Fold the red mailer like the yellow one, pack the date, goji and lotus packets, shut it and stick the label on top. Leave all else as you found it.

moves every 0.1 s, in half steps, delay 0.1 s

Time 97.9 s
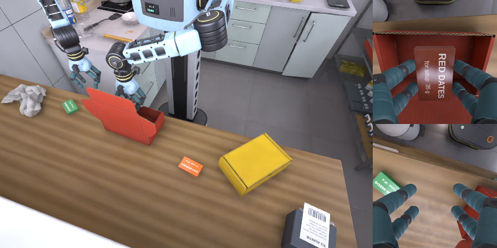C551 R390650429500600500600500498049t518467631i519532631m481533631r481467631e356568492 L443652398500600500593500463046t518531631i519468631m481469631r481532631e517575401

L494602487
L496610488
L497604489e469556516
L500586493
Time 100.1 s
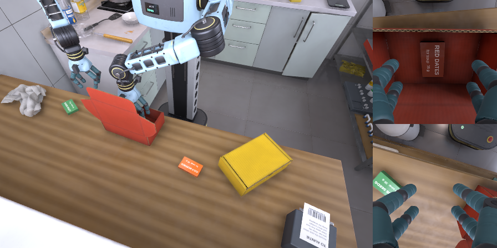C551 R390650429500600500600500498049t518467631i519532631m481533631r481467631e356567492 L447655395499600499593500462103t518560631i519441631m481441631r481559632e523575399

L660478440491504504500e652476500
L667496435491504504500e657486515
L668502433491504504500e653490529
L667506432491504504500e647498542
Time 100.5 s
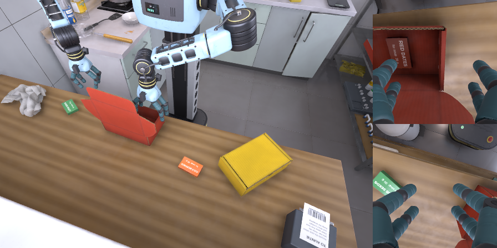C551 R390650429500600500600500498049t518467631i519532631m481533631r481467631e356568492 L471651385496600493592501460104t518560631i519440631m481440631r481559632e548571400

L660506423488504504500e635502551
L634510401479508508500e601504546
L601514374469510512500
L569524355463512515500
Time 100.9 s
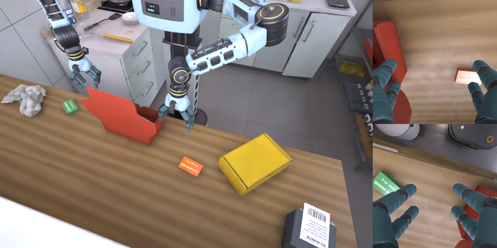C551 R390650429500600500600500498049t518467631i519532631m481533631r481467631e356568493 L495652371491599486590502457104t518560631i519440631m481440631r481560631e567572408

L550536350463512515500
L545548378471510510500
L544552415
L534540455
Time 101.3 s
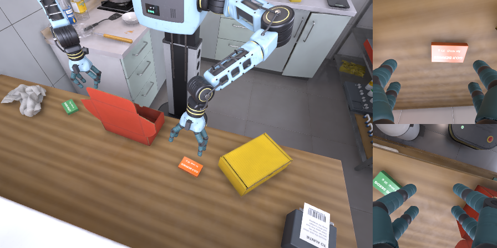C551 R390650429500600500600500498049t518467631i519532631m481533631r481467631e356568493 L503658349482594470587501451104t518560631i519440631m481440631r481560631e568576409

hold
L506508494497500501500
hold
hold
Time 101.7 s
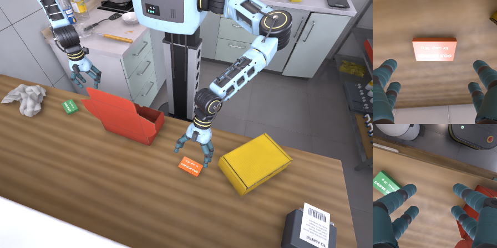C551 R390650429500600500600500498049t518467631i519532631m481533631r481467631e356568493 L506662345482593468587500451104t518560631i519440631m481440631r481560631e568578408

hold
L501498503
Re500490496 L501502503t500499500i500501500m500502501e491494495
L496516495t500496501i500506501m500508502r500494501
L489536487t500499500i500499500m500501500r500501500
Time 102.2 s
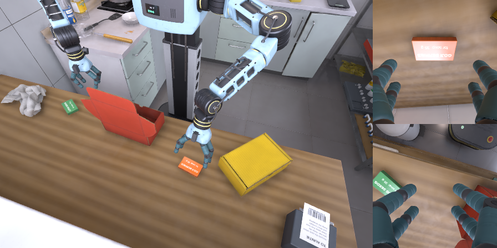C551 R390650429500600500600500498049t518467631i519532631m481533631r481467631e356567492 L506662345481593467587500451103t518560631i519441631m481441631r481559632e567577408

L486560480i500499500r500500499
L482572475r500502499
L487570478
L490556485
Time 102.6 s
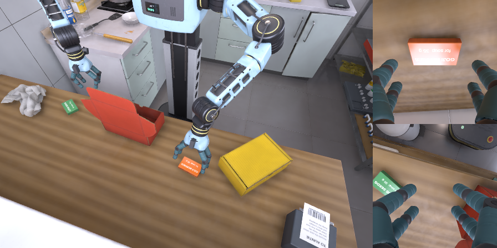C551 R390650429500600500600500498049t518467631i519532631m481533631r481467631e356567492 L504672341482593468587500451102t518559631i519441632m481441631r481559631e560582405

L495536492
hold
hold
hold
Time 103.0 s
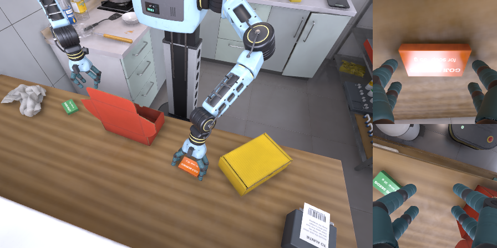C551 R390650429500600500600500498049t518467631i519532631m481533631r481467631e356567492 L503678339481593468587500451102t518559631i519441632m481441631r481559631e557585404

hold
hold
hold
L498498503
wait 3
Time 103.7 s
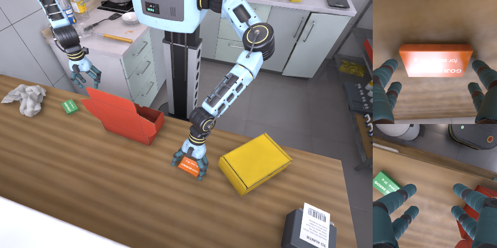C551 R390650429500600500600500498049t518467631i519532631m481533631r481467631e356567492 L502678339482593467587500451102t518559631i519441632m481441631r481559631e557585404

hold
L501500503t500488500i500510499m500512500r500488500
L501504503
Lt500489500i500510500m500512500r500488500
Lt500496500i500504500m500504500r500495500
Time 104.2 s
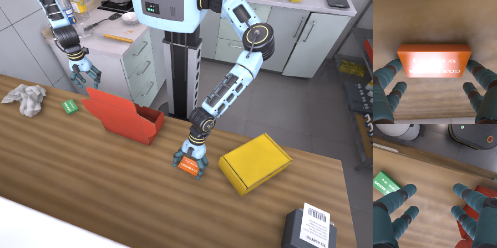C551 R390650429500600500600500498049t518467631i519532631m481533631r481467631e356567492 L502678339482593467587500451083t518549631i519449631m481452631r481548631e557585404

Lt500499500i500502500r500499500
Lt500496501i500508501m500505501r500495501
Lt500492500i500514501m500511500r500489500
Lt500490500i500516501m500513500r500487500
hold
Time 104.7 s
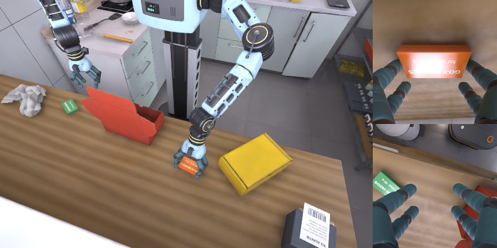C551 R390650429500600500600500498049t518467631i519532631m481533631r481467631e356567492 L502678339482593467587500451081t518548631i519450631m481460632r481540632e557585404

Lt500488500i500517500m500508499r500493499
L502486504t500492500i500512500m500499500r500501500
L504460509t500494500i500509500m500495500r500505500
L507422520t500496500i500508500m500492500r500507500e538454511
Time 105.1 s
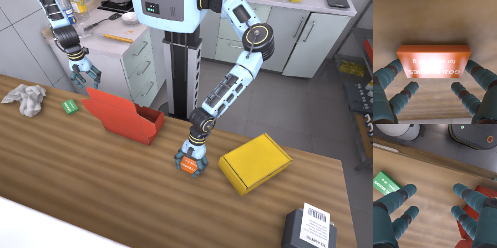C551 R390650429500600500600500498049t518467631i519532631m481533631r481467631e356567492 L503678340482593468587500451080t518547631i519450631m481466631r481534631e558585404

L509384536t500497500i500507500m500493500r500507500
L503374565500496500500i500506500m500495500r500506500
L493390601500494500500i500505501m500496500
L479422632500490500500t500495501i500508501m500499500r500501500
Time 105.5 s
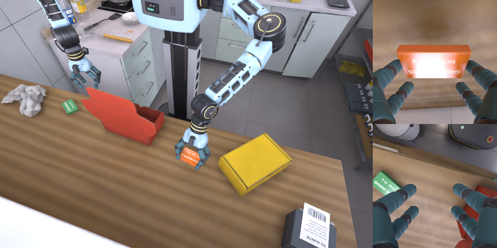C551 R390650429500600500600500498049t518467631i519532631m481533631r481467631e356567492 L503661346482593467588500452082t518548631i519449630m481459631r481542631e569575409

L467450653500488500500t500492501i500513501m500506500r500494500
L443466650502488501500t500489501i500518501m500511500r500489500e507490504
L410476630502490501500t500489500e463492476
L377482604502492501500e417494448
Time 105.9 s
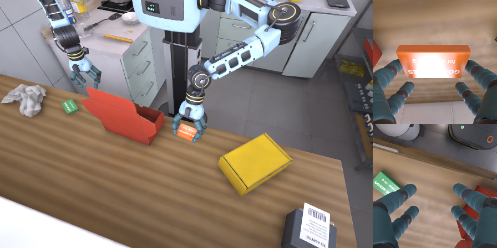C551 R390650429500600500600500498049t518467631i519532631m481533631r481467631e356567492 L498652369484592465590500457080t518547631i519450631m481465631r481536631e572573411

L354488580t500491500i500513501m500499500r500501500e380498435
L342488566502496501500t500494500i500511500m500495500r500505500e359502436
L340490560t500495500i500509500m500493500r500507500e344504449
L338488559500498500500t500496500i500508500m500493500r500506500
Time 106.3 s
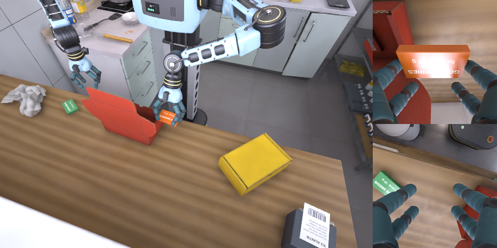C551 R390650429500600500600500498049t518467631i519532631m481533631r481467631e356567492 L475650381485593465592500460081t518547631i519450631m481465631r481535631e551573401

L339490558500498500500i500507501r500505500
L351512550499496502500t500496500m500496500r500504500
L372552538i500507501
L407588519t500494500i500512501m500503500r500497500e395560516
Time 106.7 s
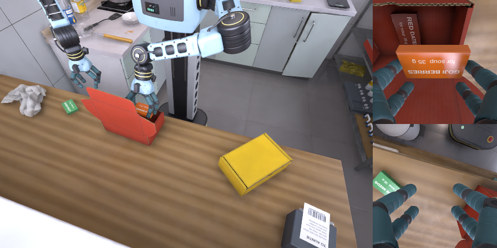C551 R390650429500600500600500498049t518467631i519532631m481533631r481467631e356567492 L449651390487593465593499462082t518547631i519449631m481459631r481541631e526577399

L445610502501500503500t500490500i500517500m500509499r500491499e426562519
L476606493t500489500i500519500m500511499r500490499
L495588492t500491501i500516501m500505500r500495500
L504562498t500493500i500512500m500498500r500502500
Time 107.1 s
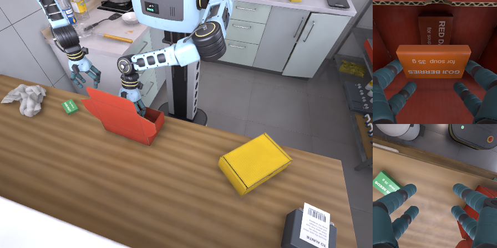C551 R390650429500600500600500498049t518467631i519532631m481533631r481467631e356567492 L439667391487593465593500463080t518547631i519450631m481467631r481533631e516586402

L505542499t500494501i500510501m500494501r500505501
L504524500t500495500i500508500m500493500r500506500
Li500507500m500494500r500506500
Lt500496500r500505500
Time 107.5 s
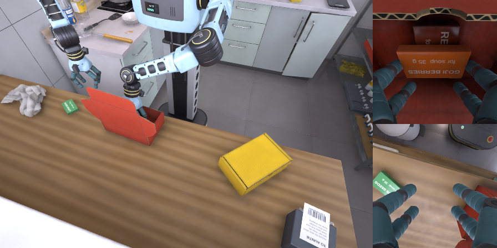C551 R390650429500600500600500498049t518467631i519532631m481533631r481467631e356567492 L439674391486593465593500463081t518547631i519450631m481462631r481538631e516589403

Li500506501m500497500r500504500
Lm500497500
Li500507501m500499500r500501500
Rt500494500i500506500m500506500r500494500 Lm500501500r500498500
Rt500489500i500511500m500511500r500489500 L503498499t500499500i500503500r500499500
